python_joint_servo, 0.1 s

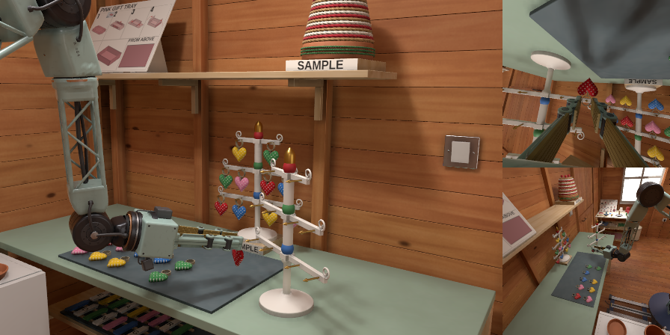R joints -9 55 121 37 -74 -2, 948 -55 131, 86 -45 -23, 47 89 1, 26. Torso joints 157. Base. Camera 81 -736 510, 80 57 -17, 58 -81 1
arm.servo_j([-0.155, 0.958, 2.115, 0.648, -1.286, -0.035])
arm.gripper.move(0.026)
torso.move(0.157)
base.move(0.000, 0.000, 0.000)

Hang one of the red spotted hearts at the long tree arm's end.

arm.servo_j([-0.152, 0.961, 2.104, 0.646, -1.281, -0.038])
arm.gripper.move(0.012)
